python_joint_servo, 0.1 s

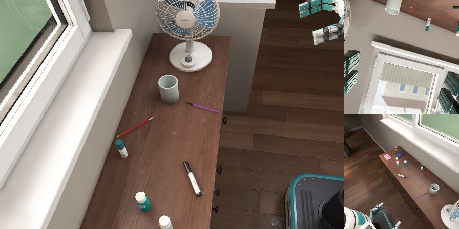R joints 61 13 165 69 75 94, 402 -201 386, 91 21 -35, -23 97 -2, 120. Torso joints 232. Camera 608 588 931, 19 -58 -79, -98 -19 -9
arm.servo_j([1.066, 0.222, 2.885, 1.204, 1.307, 1.645])
arm.gripper.move(0.120)
torso.move(0.232)

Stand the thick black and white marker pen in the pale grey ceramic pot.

arm.servo_j([1.065, 0.223, 2.886, 1.203, 1.306, 1.647])
